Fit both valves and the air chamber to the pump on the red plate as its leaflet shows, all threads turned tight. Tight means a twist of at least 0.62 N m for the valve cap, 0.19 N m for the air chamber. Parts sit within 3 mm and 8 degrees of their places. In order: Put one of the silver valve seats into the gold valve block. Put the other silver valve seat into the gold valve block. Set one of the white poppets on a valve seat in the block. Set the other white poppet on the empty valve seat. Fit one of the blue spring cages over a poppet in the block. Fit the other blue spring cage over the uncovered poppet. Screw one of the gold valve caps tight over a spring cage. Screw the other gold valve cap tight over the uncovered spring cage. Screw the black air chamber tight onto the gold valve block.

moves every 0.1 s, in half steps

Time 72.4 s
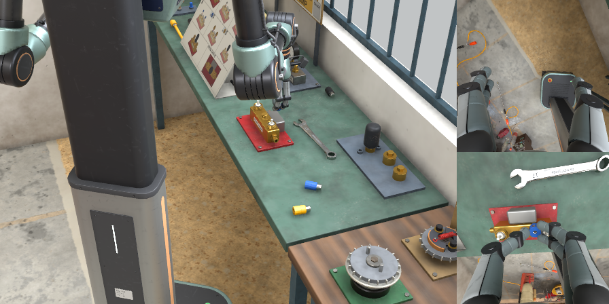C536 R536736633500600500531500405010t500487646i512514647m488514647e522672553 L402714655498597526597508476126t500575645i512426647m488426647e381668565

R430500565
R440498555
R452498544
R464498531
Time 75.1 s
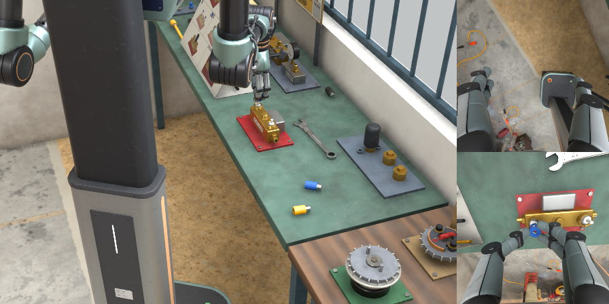C536 R525738647500600500531500405010t500487646i512514647m488514647e507673570 L402714655498597526597508476126t500575645i512426647m488426647e381668565

R500518500
R498516499
R500514497
R500510497
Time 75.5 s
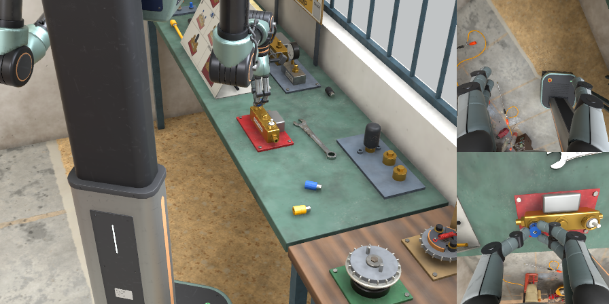C536 R525742647500600500531500405010t500487646i512514647m488514647e508673570 L402714655498597526597508476126t500575645i512426647m488426647e381668565

R498504499
R497502498
hold
R500500497
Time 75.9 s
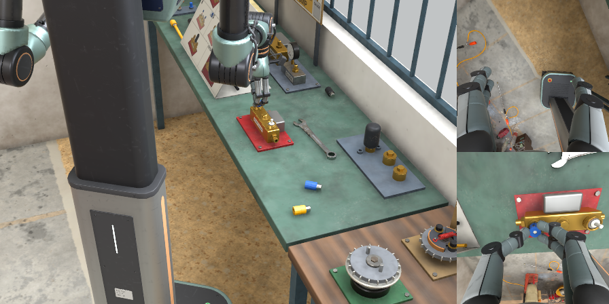C536 R525743647500600500531500405010t500487646i512514647m488514647e507673570 L402714655498597526597508476126t500575645i512426647m488426647e381668565

R500500497t500504499i500496499
Rt500501500i500499500m500499500
R500500497t500499500i500501500m500501500
Rt500498500i500502500m500503500
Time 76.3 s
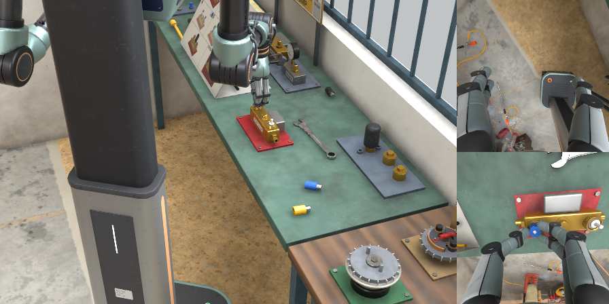C536 R525743647500600500531500405012t500486646i512515647m488515647e508673570 L402714655498597526597508476126t500575645i512426647m488426647e381668565

Rt500497500i500504500m500504500
Rt500496500i500505500m500505500
Rt500493500i500506500m500505500
Ri500503500m500503500
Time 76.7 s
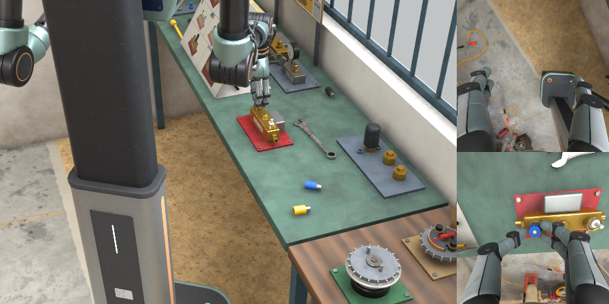C536 R525743647500600500531500405023t500480646i512521647m488520647e508673570 L402714655498597526597508476126t500575645i512426647m488426647e381668565

hold
hold
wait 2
R501486498t500498500i500502500m500502500
R501472498
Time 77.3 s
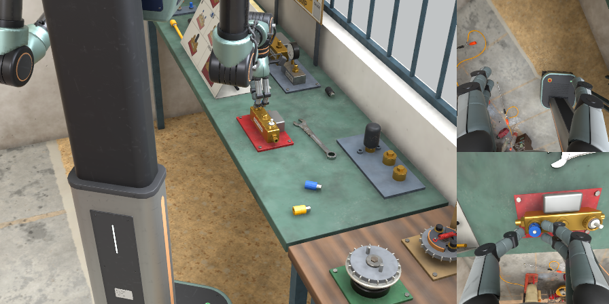C536 R525743647500600500531500405026t500478646i512521647m488521647e508673570 L402714655498597526597508476126t500575645i512426647m488426647e381668565

R500456497
R500440497500494500500
R504426498500468500500
R514420495499438502500
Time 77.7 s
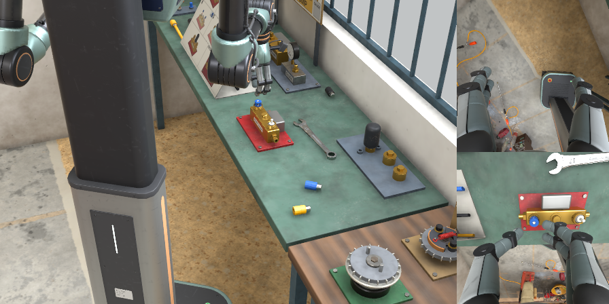C536 R526730647500600500540500408030t500476646i512523647m488523647e507673570 L402714655498597526597508476126t500575645i512426647m488426647e381668565

R542440487499424502500
R570470478500424500500
R585488474500424500500
R589496472500422500500
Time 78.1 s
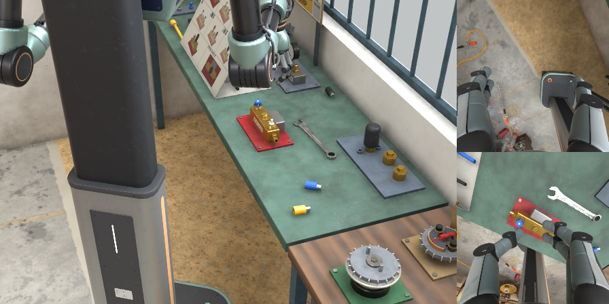C536 R538722644500600500584500445030t500476646i512523647m488523647e522673566 L402714655498597526597508476126t500575645i512426647m488426647e381668565

R587500471500424500500
R586498473500424500500
R585498474500422500500
R586498473500422500500
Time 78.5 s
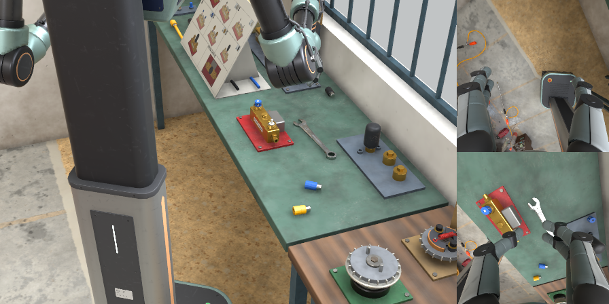C536 R558722638500600500600500500030t500476646i512523647m488523647e542667561 L402714655498597526597508476126t500575645i512426647m488426647e381668565

R587498471500422500500
R585498471500424500500
R586498473500422500500
R583498473502424501500
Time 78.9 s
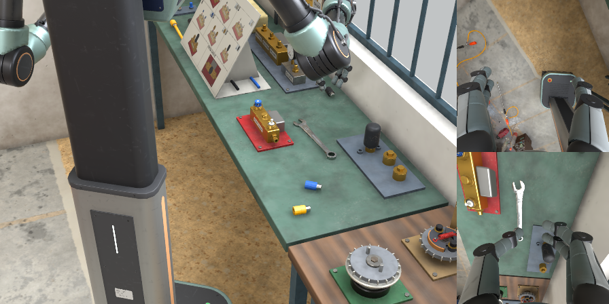C536 R577722633500600499583500555030t500476646i512523647m488523647e557658556 L402714655498597526597508476126t500575645i512426647m488426647e381668565

R585498474502422501500
R586498473500422500500
R582504475500422500500
R577516475501422498500
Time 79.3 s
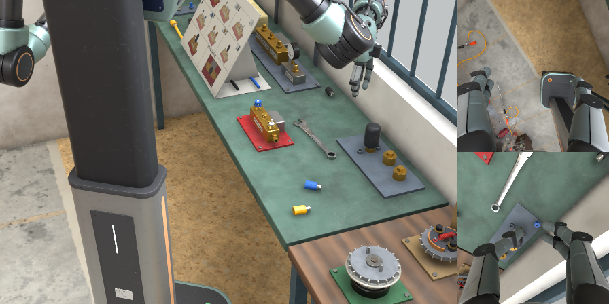C536 R596722627499600499540501592030t500476646i512523647m488523647e567650555 L402714655498597526597508476126t500575645i512426647m488426647e381668565

R557542481501422498500
R535566487501422498500
R516574492500422500500
R505570496501424498500
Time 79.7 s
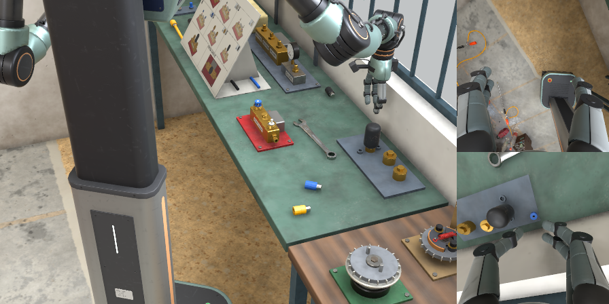C536 R605735624499600500483500598030t500476646i512523647m488523647e565652561 L402714655498597526597508476126t500575645i512426647m488426647e381668565

R498556499501430498500
R498536499500444497500
R497520498500466497500
R498506499501488498500
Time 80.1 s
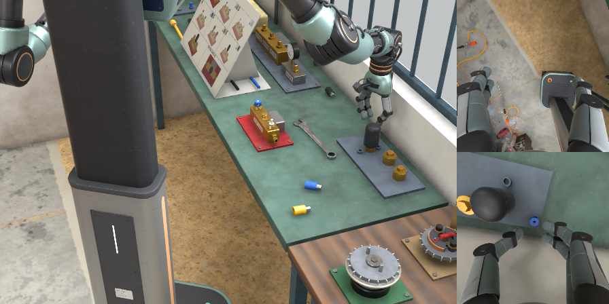C536 R606745625500600500445500583030t500476646i512523647m488523647e561655566 L402714655498597526597508476126t500575645i512426647m488426647e381668565

R497500498500498500500
hold
R498498499
hold
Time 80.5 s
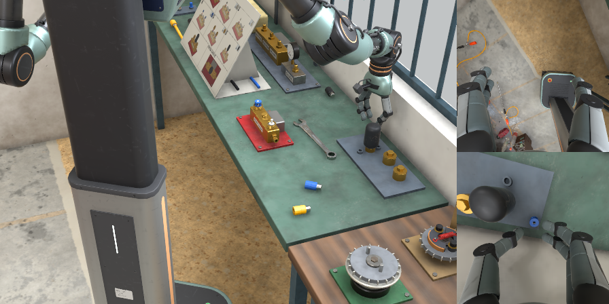C536 R606745624500600500444500583030t500476646i512523647m488523647e561655567 L402714655498597526597508476126t500575645i512426647m488426647e381668565

R498500499
R497510498
R495524496
R497538498
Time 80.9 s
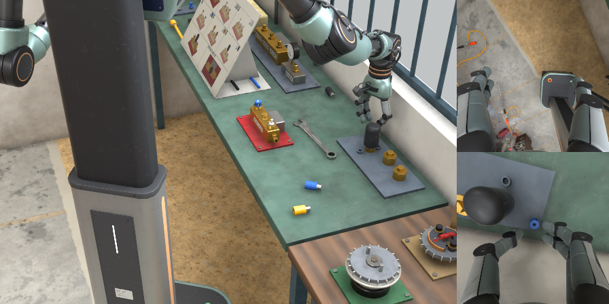C536 R605747624500600500444500583030t500476646i512523647m488523647e560656568 L402714655498597526597508476126t500575645i512426647m488426647e381668565

R497544500
R497536500
R497520500
hold
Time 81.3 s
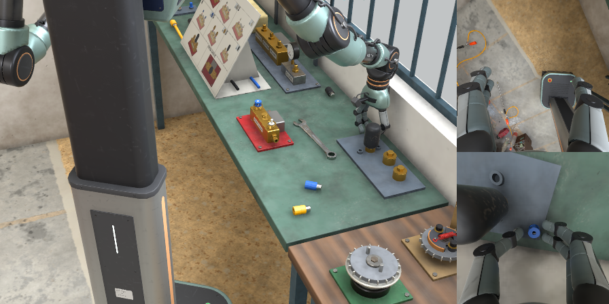C536 R605756624499600500444500583030t500476646i512523647m488523647e558656575 L402714655498597526597508476126t500575645i512426647m488426647e381668565

R498498496
Rt500506500i500495500m500495500
Rt500507500i500494500
Rt500507500i500494500m500494500
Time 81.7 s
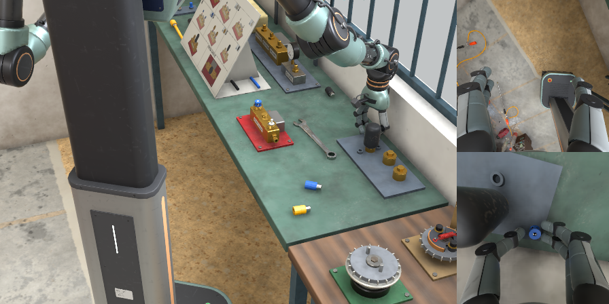C536 R605756624500600500444500583023t500480646i512520647m488520647e558657575 L402714655498597526597508476126t500575645i512426647m488426647e381668565

Rt500507500i500494500m500494500
Rt500507500i500494500m500494500
Rt500507500i500494500m500494500
Rt500502499i500494499m500499499
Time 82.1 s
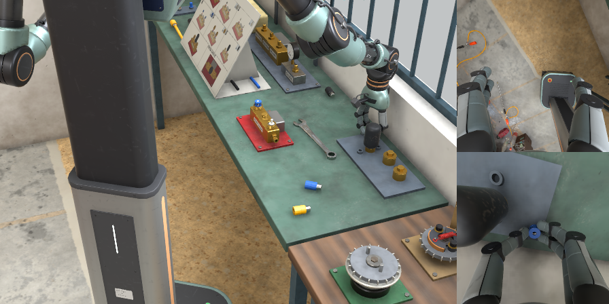C536 R605756624500600500444500583012t500486647i512514647m488515647e558657575 L402714655498597526597508476126t500575645i512426647m488426647e381668565

R498498499t500505497i500497498m500497498
Rt500507497i500496498m500495498
Ri500498498
Rt500506498i500497499
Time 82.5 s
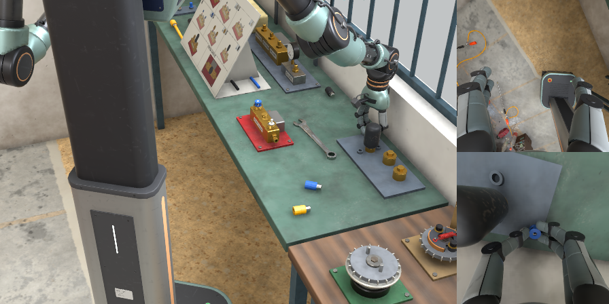C536 R605756624500600500444500583010t500487646i512513647m488515647e558656575 L402714655498597526597508476126t500575645i512426647m488426647e381668565

hold
hold
hold
R498488499
